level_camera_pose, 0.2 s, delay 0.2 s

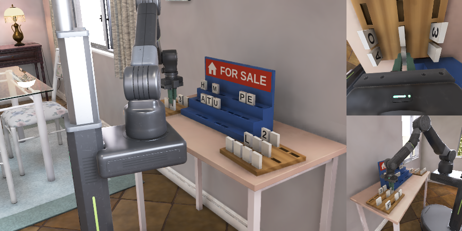R -29 546 1812, 0 100 0, 84 0 54, 11. Base. Camera 1391, -2 33 94, 100 5 0
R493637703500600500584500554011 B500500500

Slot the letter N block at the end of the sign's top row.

R495624701500600500584500554000
